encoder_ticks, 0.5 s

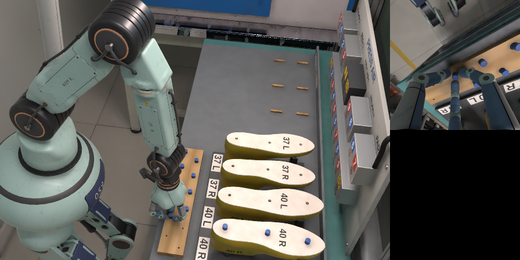R joints 10 28 138 9 6 -48, 297 -55 46, 0 0 -100, 87 50 0, 19, tips 0 -18 146, 15 8 147, -15 9 146. Torso joints 287. Base. Camera 473 -718 1137, -11 67 -74, 99 16 0
2157,2372,3621,2150,2121,1499,19,0,-18,146,15,8,147,-15,9,146,287,0,0,2048

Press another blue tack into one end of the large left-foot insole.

2157,2370,3621,2150,2121,1499,7,0,-12,147,8,5,146,-10,6,146,287,0,0,2048
